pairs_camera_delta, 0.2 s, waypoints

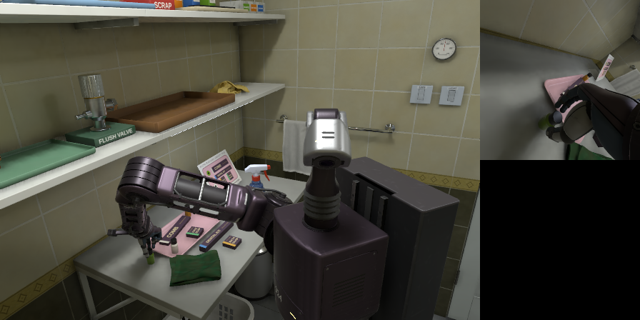R -301 300 1083, 5 93 37, 2 -37 93, 35, tips 13 16 104, 20 63 105, 5 63 105, -8 34 56, -18 33 49. Base. Camera 1564, -4 -93 -37

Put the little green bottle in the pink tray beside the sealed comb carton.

position x=+0 y=+0 z=+0 grip=-23 thumb thumb_x=+0 thumb_y=+12 thumb_z=+0 index index_x=+0 index_y=-12 index_z=+0 middle middle_x=+0 middle_y=-12 middle_z=+0 ring ring_x=+0 ring_y=+0 ring_z=+0 little little_x=+0 little_y=+0 little_z=+0 | base forward=+0 left=+0 turn_left=+0.0
